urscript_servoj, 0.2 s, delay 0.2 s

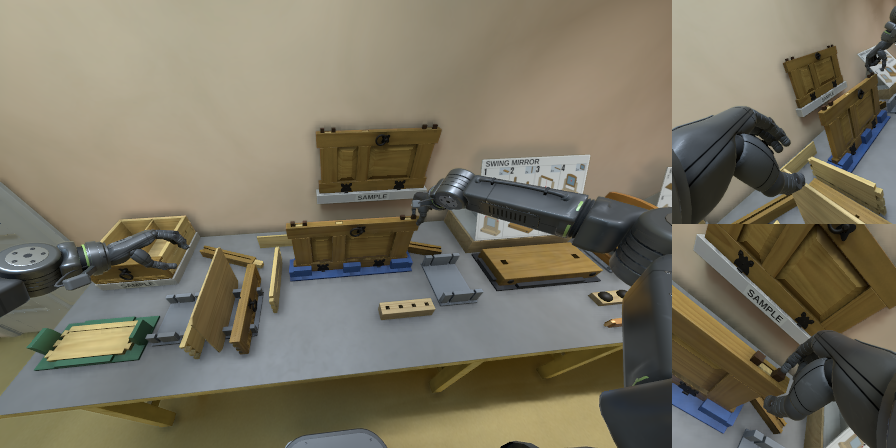R joints 93 55 -105 90 61 -48 51, 621 -296 263, 5 0 -100, 100 -3 5, 20, tips 13 17 104, 12 62 104, 5 36 62, -8 34 55, -18 33 50. L joints 58 86 -73 100 152 -33 -52, 493 332 304, 15 -55 -82, -83 38 -41, 35, tips 13 -16 104, 17 -63 105, 3 -64 105, -10 -64 102, -23 -66 92. Torso joints 787. Base. Head -5 43. Camera 128 -4 713, 73 -7 -68, -9 -100 0
servoj([1.6144, 0.9608, -1.8348, 1.5703, 1.0652, -0.8308, 0.8922]) # right
rq_move(192) # right
set_thumb([0.013, 0.017, 0.104]) # right
set_index([0.012, 0.062, 0.104]) # right
set_middle([0.005, 0.036, 0.062]) # right
set_ring([-0.008, 0.034, 0.055]) # right
set_little([-0.018, 0.033, 0.050]) # right
servoj([1.0181, 1.5010, -1.2779, 1.7469, 2.6487, -0.5696, -0.9036]) # left
rq_move(144) # left
set_thumb([0.013, -0.016, 0.104]) # left
set_index([0.017, -0.063, 0.105]) # left
set_middle([0.003, -0.064, 0.105]) # left
set_ring([-0.010, -0.064, 0.102]) # left
set_little([-0.023, -0.066, 0.092]) # left
set_torso([0.787])
set_base([0.000, 0.000, 0.0000])
set_head([-0.0908, 0.7509])

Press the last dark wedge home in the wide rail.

servoj([1.6295, 0.9534, -1.8296, 1.5525, 1.1384, -0.8665, 0.8324]) # right
rq_move(194) # right
set_index([0.015, 0.060, 0.106]) # right
set_middle([0.005, 0.037, 0.062]) # right
set_little([-0.017, 0.033, 0.050]) # right
servoj([1.0239, 1.4967, -1.2766, 1.7445, 2.6353, -0.5719, -0.8876]) # left
set_thumb([0.013, -0.015, 0.104]) # left
set_middle([0.004, -0.064, 0.105]) # left
set_ring([-0.010, -0.063, 0.102]) # left
set_little([-0.023, -0.065, 0.092]) # left
set_torso([0.785])
set_base([0.000, 0.000, 0.0002])
